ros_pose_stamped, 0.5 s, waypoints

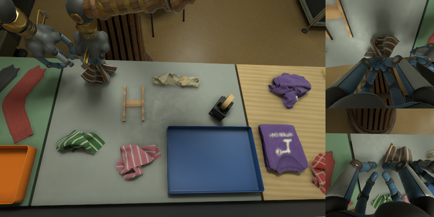R 405 -108 145, -10 25 -96, 71 69 11, 27, tips 0 -24 179, 22 1 179, 1 23 180, -22 2 179. L 406 23 153, -11 -13 -99, 67 -74 3, 1, tips 0 12 179, 8 1 180, -1 -9 181, -13 -1 180. Base. Camera 890 266 800, -37 7 -93, 1 100 7
right_pose: {position: {x: 0.4051, y: -0.1080, z: 0.1450}, orientation: {x: -0.378, y: -0.916, z: -0.098, w: 0.094}}
right_gripper: {position: 0.0272}
right_thumb: {thumb_x: 0.0000, thumb_y: -0.0241, thumb_z: 0.1789}
right_index: {index_x: 0.0220, index_y: 0.0009, index_z: 0.1789}
right_middle: {middle_x: 0.0007, middle_y: 0.0228, middle_z: 0.1795}
right_ring: {ring_x: -0.0220, ring_y: 0.0021, ring_z: 0.1791}
left_pose: {position: {x: 0.4058, y: 0.0235, z: 0.1528}, orientation: {x: 0.930, y: 0.356, z: -0.075, w: 0.042}}
left_gripper: {position: 0.0008}
left_thumb: {thumb_x: 0.0000, thumb_y: 0.0116, thumb_z: 0.1792}
left_index: {index_x: 0.0077, index_y: 0.0008, index_z: 0.1802}
left_middle: {middle_x: -0.0012, middle_y: -0.0088, middle_z: 0.1806}
left_ring: {ring_x: -0.0125, ring_y: -0.0013, ring_z: 0.1798}
base: {forward: 0.0000, left: 0.0000, turn_left: 0.000}

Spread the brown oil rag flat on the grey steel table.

right_pose: {position: {x: 0.4249, y: -0.1098, z: 0.1227}, orientation: {x: -0.301, y: -0.916, z: -0.223, w: 0.141}}
right_gripper: {position: 0.0510}
right_thumb: {thumb_x: 0.0000, thumb_y: -0.0350, thumb_z: 0.1787}
right_index: {index_x: 0.0352, index_y: 0.0005, index_z: 0.1788}
right_middle: {middle_x: 0.0007, middle_y: 0.0352, middle_z: 0.1789}
right_ring: {ring_x: -0.0354, ring_y: 0.0013, ring_z: 0.1790}
left_pose: {position: {x: 0.4054, y: 0.0227, z: 0.1530}, orientation: {x: 0.930, y: 0.357, z: -0.075, w: 0.042}}
left_gripper: {position: 0.0000}
left_thumb: {thumb_x: 0.0000, thumb_y: -0.0135, thumb_z: 0.1618}
left_index: {index_x: -0.0287, index_y: -0.0004, index_z: 0.1505}
left_middle: {middle_x: 0.0003, middle_y: 0.0295, middle_z: 0.1510}
left_ring: {ring_x: 0.0246, ring_y: -0.0002, ring_z: 0.1524}
